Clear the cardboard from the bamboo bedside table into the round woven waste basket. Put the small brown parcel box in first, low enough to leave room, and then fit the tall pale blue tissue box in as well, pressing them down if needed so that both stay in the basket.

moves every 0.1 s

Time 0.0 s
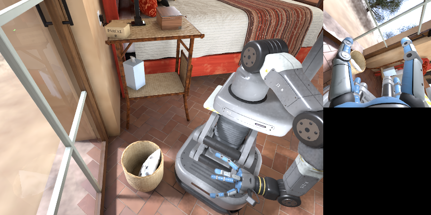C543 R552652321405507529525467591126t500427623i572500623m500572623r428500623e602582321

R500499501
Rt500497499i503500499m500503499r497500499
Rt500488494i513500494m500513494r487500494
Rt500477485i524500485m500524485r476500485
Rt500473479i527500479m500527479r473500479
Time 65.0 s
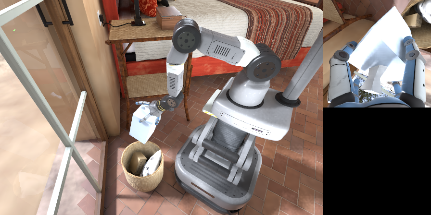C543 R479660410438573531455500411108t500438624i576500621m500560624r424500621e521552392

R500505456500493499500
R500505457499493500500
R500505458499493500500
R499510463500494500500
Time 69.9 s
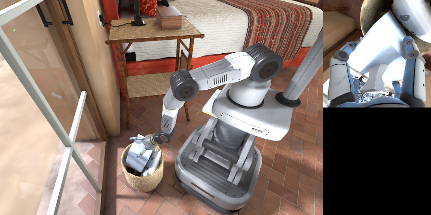C543 R472700383441578520469501405109t500437624i576500621m500559624r424500621e520589375

R499506501
R499507501499500499500
R499507500498499499500
R499507501
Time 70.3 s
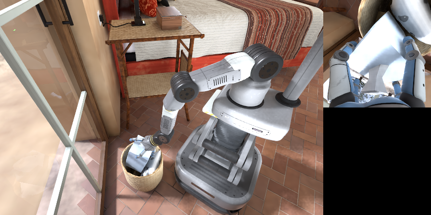C543 R471702383442579519469500405108t500437624i576500621m500559624r424500621e521591375

R499507501499500499500
R499507501499500498500
R499507501
R500507501499500499500
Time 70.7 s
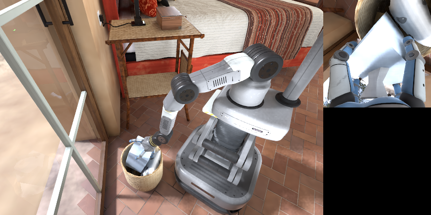C543 R471704383443580518470500405109t500438624i576500622m500559624r424500621e521594376

R500507501499500499500
R500507501499500498500
R499507501
R500507501
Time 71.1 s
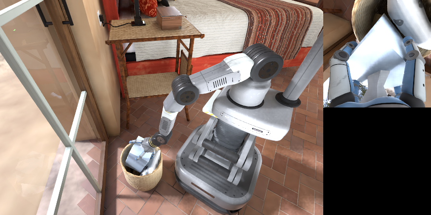C543 R470707383444581518470500405109t500438624i576500621m500560624r424500621e522596376

R500508501500500498500
R500499501500500500500
hold
hold
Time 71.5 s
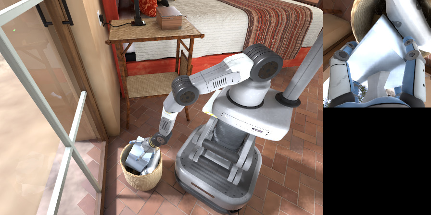C543 R470707383445581518470500405109t500438624i576500621m500560624r423500621e522596376

hold
R500499500
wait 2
R500499501500500499500t500509501m500487501
Rt500502500m500497500
